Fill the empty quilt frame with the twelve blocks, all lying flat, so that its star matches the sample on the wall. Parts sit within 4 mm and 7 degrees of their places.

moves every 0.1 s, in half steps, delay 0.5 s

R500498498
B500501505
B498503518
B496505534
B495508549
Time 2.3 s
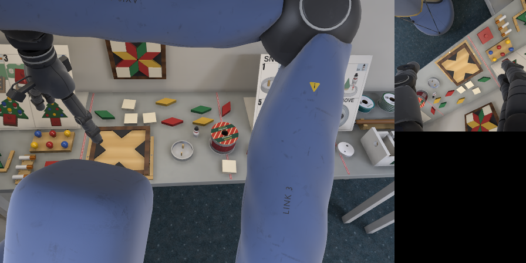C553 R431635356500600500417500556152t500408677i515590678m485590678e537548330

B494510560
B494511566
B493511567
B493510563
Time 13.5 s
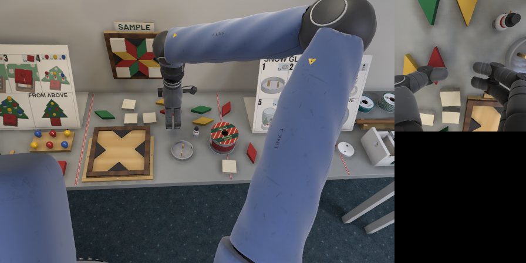C553 R490706418500600500510500400041t500467659i515531660m485531660e563564355

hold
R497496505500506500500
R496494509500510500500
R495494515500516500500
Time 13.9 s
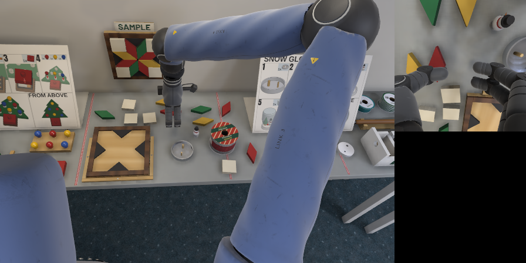C553 R490704418500600500510500400041t500467659i515531660m485531660e563564355

R494494520500520500500
R494492524500524500500e490510510
R493492526502526500500
R491490528502526500500
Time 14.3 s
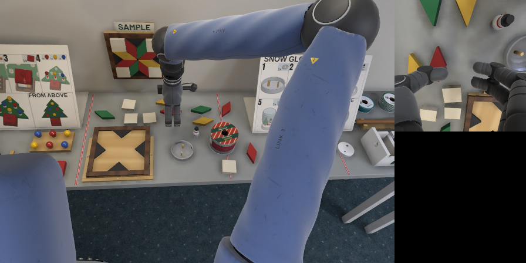C553 R490704419500600500506500400041t500467659i515531660m485531660e563564355

R493490526500526500500
R494492524500522500500
R495494517500518500500
R494494513502514500500
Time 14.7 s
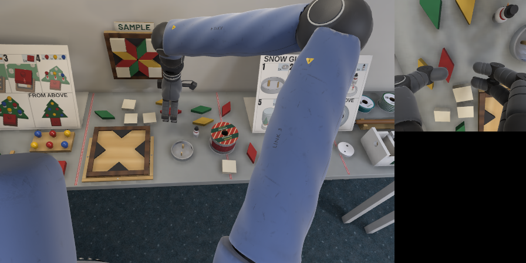C553 R489703425500600500489500401041t500467659i515531660m485531660e561566357

R496496509502510500500
hold
hold
hold
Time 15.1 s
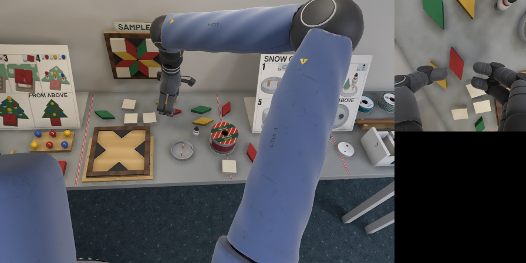C553 R488701430499600500471499404041t500467659i515531660m485531660e560568359

R494508501
R492520502500500498500
R490530502
R492534500t500504500i500497500m500497500
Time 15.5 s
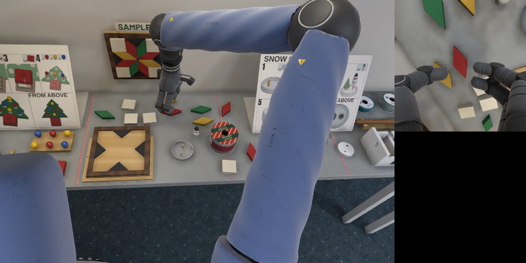C553 R488701431499600500468500405041t500467659i515531660m485531660e560569359

R496532499t500504499i500499500m500499500e496522513
R498526498t500503500i500497500m500497500e498518511
R498516498t500502500i500499500m500499500e500514508
R498510498t500503499i500498499m500498499
Rt500499500i500499500m500499500
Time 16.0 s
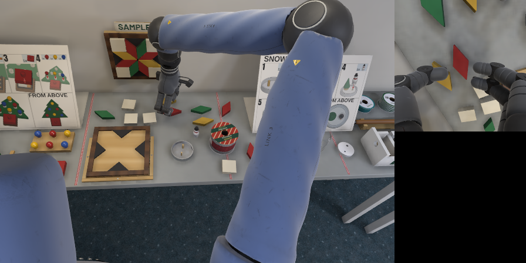C553 R487706432500600500468500405041t500467659i515531660m485531660e558573362

Rt500501499i500498499m500498499
Rt500502501i500497501m500497501
Rt500504501i500491501m500491501
Ri500496501m500496501
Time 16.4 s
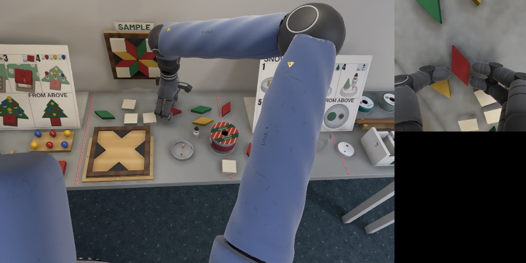C553 R487712432500600500468500405034t500472659i515528660m485528660e557575364

Rt500503500i500495500m500495500
Rt500501498i500499499m500499499
Rt500503497i500497498m500498498
Rt500505496i500496497m500496497
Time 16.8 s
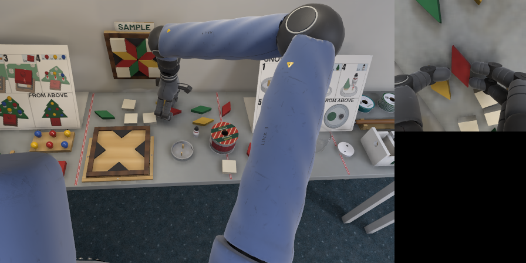C553 R487712432500600500468500405028t500474659i515524660m485524660e557575364

Rt500505497i500496498m500496498
Rt500506497i500495498m500495498
hold
hold
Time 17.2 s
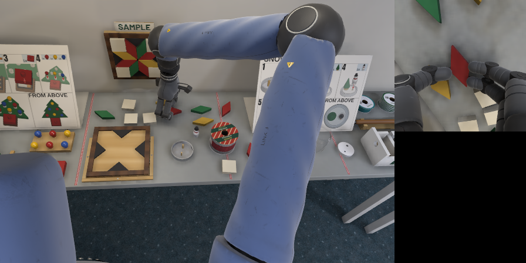C553 R487712432500600500468500405027t500474659i515523660m485523660e557575364

R497482496
R495464495
R489450486500496500500
R481444473500492500500
R466448454500488500500e492462481
R453456436500484500500e488462482
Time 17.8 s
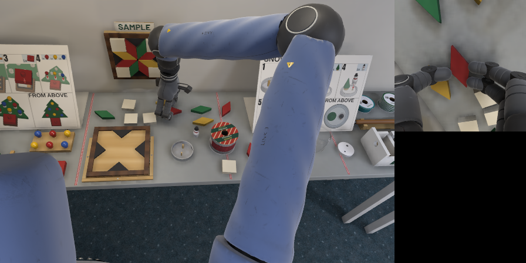C553 R487712432500600500468500405027t500474658i515523660m485523660e557575363

R442468422500480500500e485470485
R438482414498478500500e484480491
R438492410498476500500e479484496
R438498412498476500500e475488499
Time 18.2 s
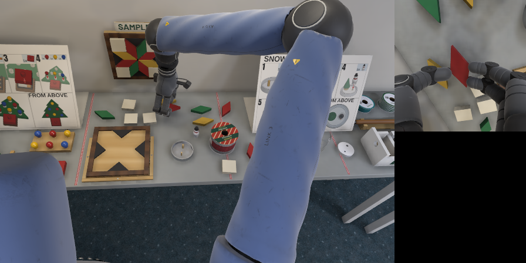C553 R484702428500600500472500404027t500474658i515523660m485523660e557567359

R441502418498478500500
R447504427498480500500
R456506439498484500500
R464510450498488500500
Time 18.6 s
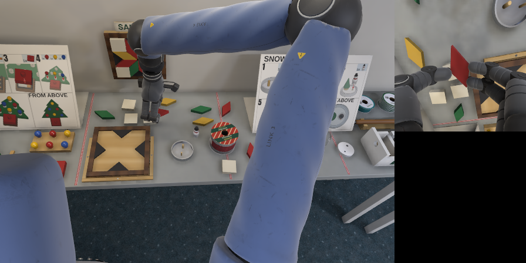C553 R472696411500600501487501401027t500474658i515523660m485523660e554560356

R475514464498490500500
R484514479e487506509
R492508489
hold
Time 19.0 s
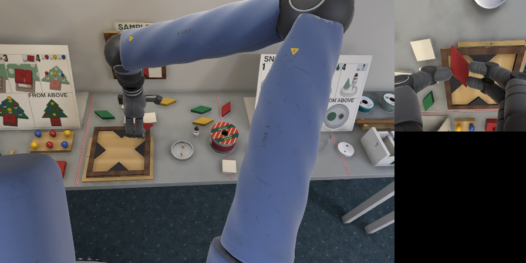C553 R459697393500600501504501400027t500474658i515523660m485523660e548559356

hold
hold
R498500498
R496504499
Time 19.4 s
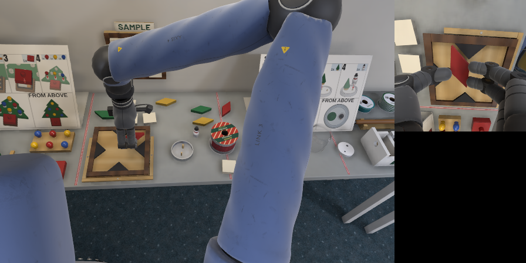C553 R455700388500600500509500400027t500474658i515523660m485523660e545559358

R496508499502498498500
R496510499
R495510497
R497510496
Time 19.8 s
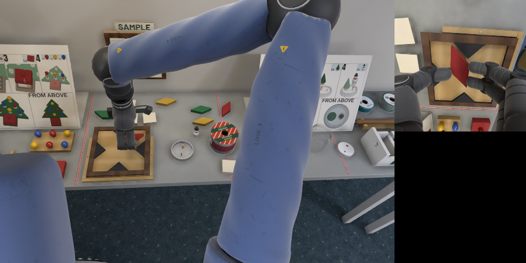C553 R455700388500600500508500400027t500474658i515523660m485523660e545559358

R498510498
R498510498
R498510498
R497510496
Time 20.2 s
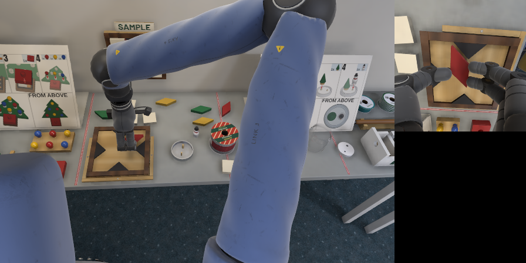C553 R455703388501600500509500400027t500474658i515523660m485523660e544561359

R498508498
R498508498
R498508498
R498510498
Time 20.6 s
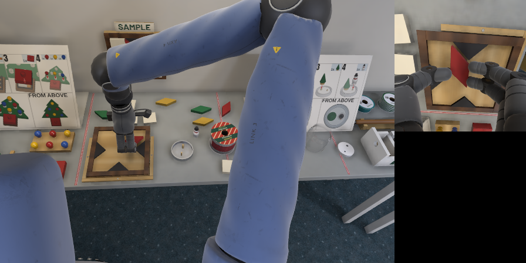C553 R455705388501600500509500400027t500474658i515523660m485523660e543562360

R498508500t500504499i500497499m500497499
Rt500501500i500499500m500499500
Rt500499500i500501500m500501500
Rt500497500i500503500m500503500
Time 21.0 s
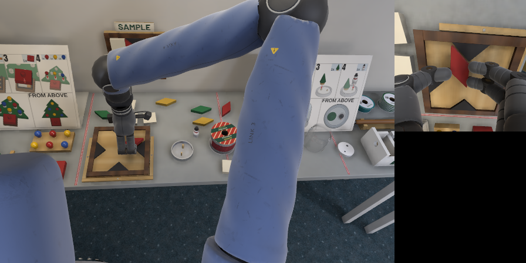C553 R455707387501600500509500400027t500474658i515523660m485523660e543564361

hold
Rt500499500i500503500m500503500
hold
hold
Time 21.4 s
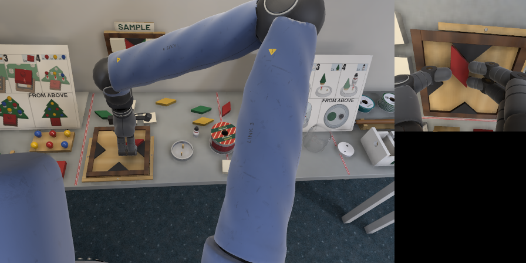C553 R455709388501600500509500400027t500474659i515523660m485523660e543565362

hold
hold
R500482498
R502466498500502500500t500497500i500503500m500504500
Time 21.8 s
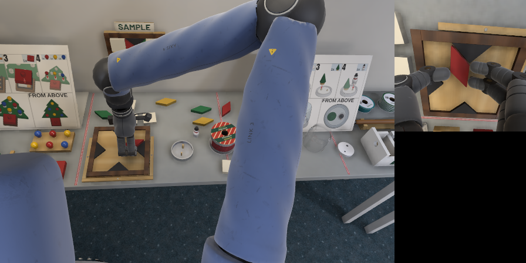C553 R455709388501600500509500400033t500471659i515527660m485526660e543565362

R512452498500506500500t500496500i500504500m500505500e520472476
R528446499500510500500i500504500m500504500e533468469
R553446498500516500500e556472465
R575452498500524500500e574480463
R591466496500530500500e586490463
R597476497500532498500e590496462
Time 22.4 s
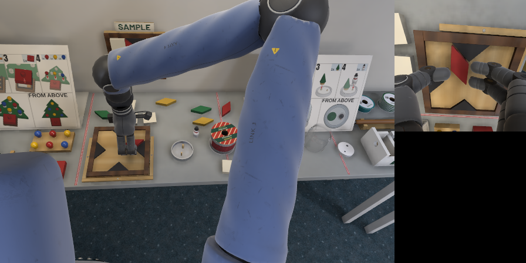C553 R455704387500600500508500400036t500470659i515528660m485528660e545561359

R601486497500532498500e588504462
R603492496500534498500e588506458
R603496496500534498500e587508456
R603498496500534498500e585514457
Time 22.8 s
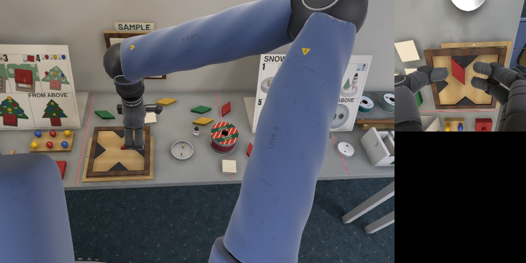C553 R468694387500600501494501400041t500468659i515531660m485531660e561555350

R603498496500534498500e583514453
R603498496500534498500e580514450
R603496496500534498500e577516448
R603496496500534498500e575518447
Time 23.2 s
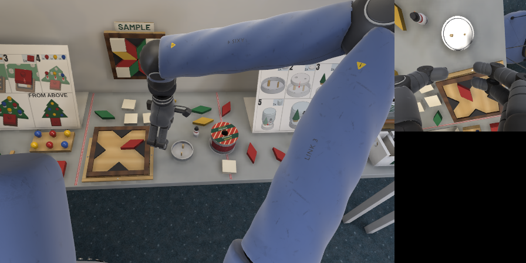C553 R491692386500600501469501405041t500468659i515531660m485531660e580556340

R604498498500534498500e573518445
R606498498500534498500e568520444
R605498496500534498500e568528444
R601498497502534498500e577554448
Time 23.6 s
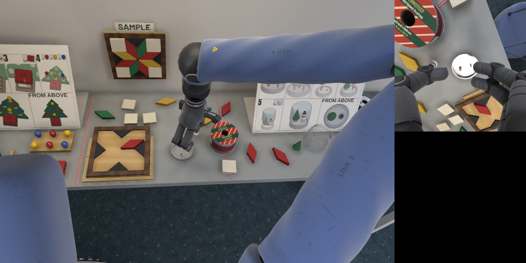C553 R517692385500600500443500418041t500468659i515531660m485531660e599559329

R595502496502532498500e570556454
R585504496500528498500
R569504499500522498500
R555506499500518498500
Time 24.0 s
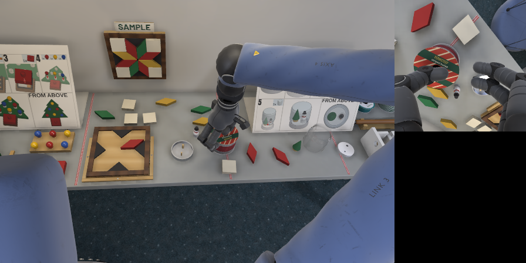C553 R537692385500600500426500433041t500468659i515531660m485531660e614564316

R538510499500514498500
R522510498502508498500
R508506498
hold
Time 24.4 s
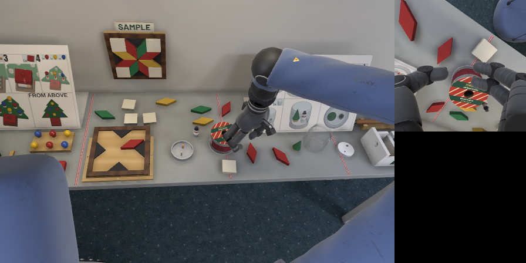C553 R558693384499600500413500451041t500468659i515531660m485531660e627573306

hold
R498496498
hold
hold
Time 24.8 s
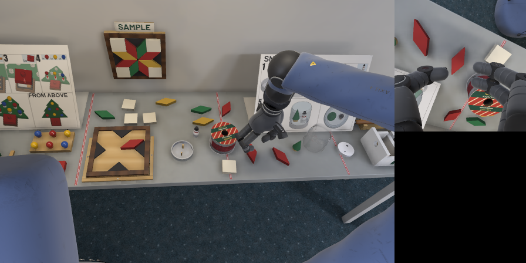C553 R566695384500600501409500459041t500468659i515531660m485531660e630576303

R500514500
R502532500e502516512
R502548500e503522516
R500552500t500503500i500496500m500497500
R500548500t500504499i500498499m500498499
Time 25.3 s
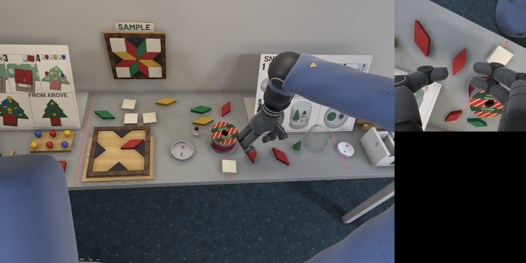C553 R566695384500600501409501459041t500468659i515531660m485531660e630576303

R500540498t500503500i500497500m500497500
R498526498t500502500i500499500m500499500
R497516496t500503499i500498499m500498499e509526504
Rt500498500i500499500m500499500e509522502
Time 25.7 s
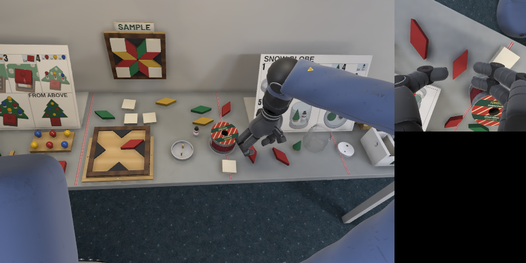C553 R566705384501600500409501459040t500468659i515530660m485531660e630580307

Rt500499500
hold
Rt500504500i500496500m500496500
Rt500505500i500495500m500495500
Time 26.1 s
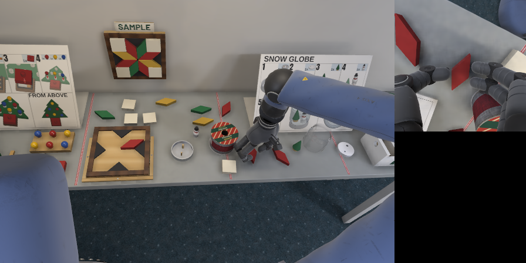C553 R566712384501600500409501459034t500471658i515528660m485528660e631585309

Ri500495500m500495500
Rt500503500i500495500m500495500
Rt500499499i500499499m500499499
Rt500502498i500498498m500498498
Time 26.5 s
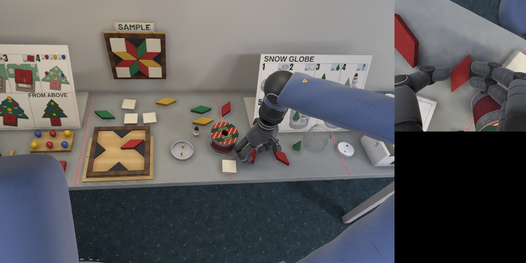C553 R566712384501600501409501459030t500473658i515525660m485526660e632585309

Rt500504497i500497498m500497498
Rt500505498
Rt500506498i500496499m500496499
hold
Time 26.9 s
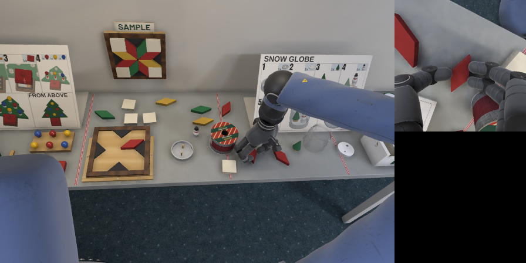C553 R566712384501600501409501459027t500474658i515523660m485523660e632585309

Rm500495499
Ri500495498m500495498
hold
R498494498
R498480498
R498462498
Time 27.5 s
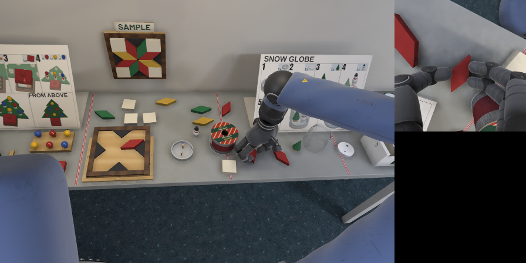C553 R566712384501600501409501459027t500474658i515523660m485524660e632585309

R498442500
R496430499
R480424500498498498500e484462493
R457428500498494498500e473458507
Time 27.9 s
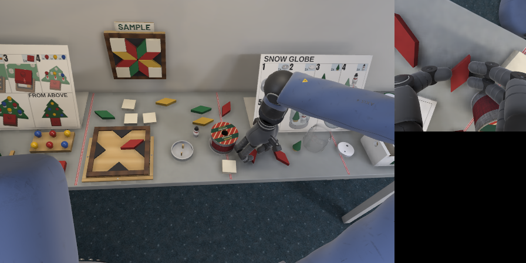C553 R566711384500600501409501459027t500474659i515523660m485523660e632585308

R425454502498492500500e463466532
R401484505500490500500e455478554
R391498505500490500500e448484565
R391498505500490500500e446488566
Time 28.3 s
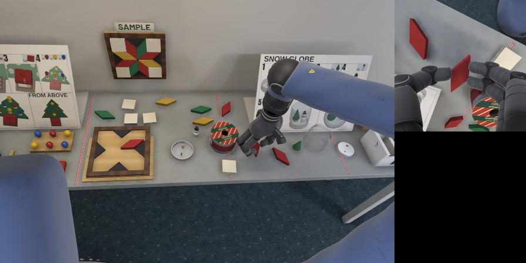C553 R565697384500600501409501458027t500474659i515523660m485523660e631579305

R391496503500490500500e443488564
R390498501500488502500e441492563
R391498503500488502500e439492561
R391498505500490502500e434492560
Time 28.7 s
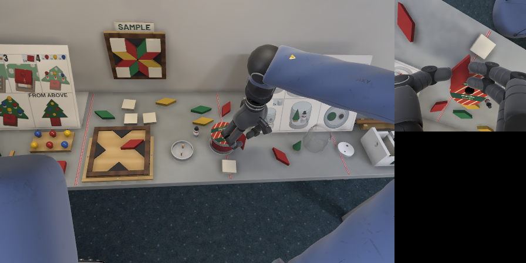C553 R546692385501600501412501452027t500474659i515523660m485523660e620572315

R391498503498490502500e428496561
R391498503498490502500e430496557
R391498503500488502500e427496555
R391498503502488502500e423500554
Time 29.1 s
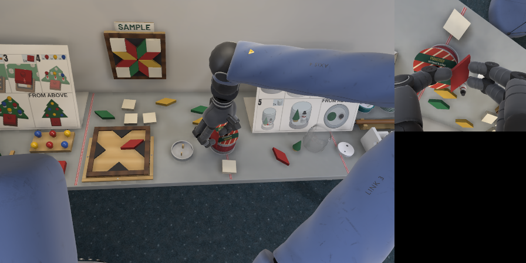C553 R520692387501600501417502444027t500474659i515523660m485523660e606568329

R391498505500490502500e420500550
R393500503500490500500
R393498503500488502500
R391500503500488502500e416504541
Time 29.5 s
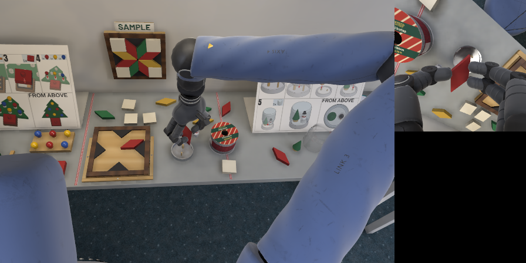C553 R497692388501600500422501437027t500474659i515523660m485523660e588565342

R391502505500490502500e410504538
R393508503500490500500e410510538
R403516503500490500500e417518537
R413524503502492502500e427522533
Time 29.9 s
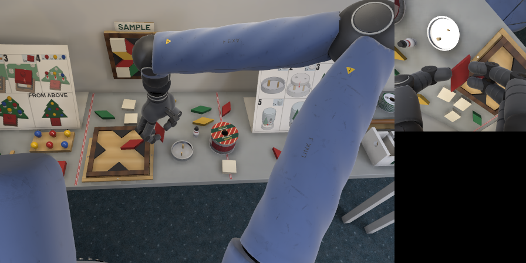C553 R473692389501600500427501431027t500474659i515523660m485523660e569565353

R433530501502494502500e444526527
R453534501500496502500e460528524
R474534501500498502500
R485526499
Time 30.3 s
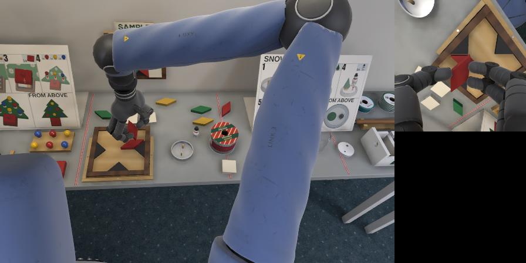C553 R452695391501600500433501426027t500474659i515523660m485523660e549566361

R493514497
hold
hold
hold
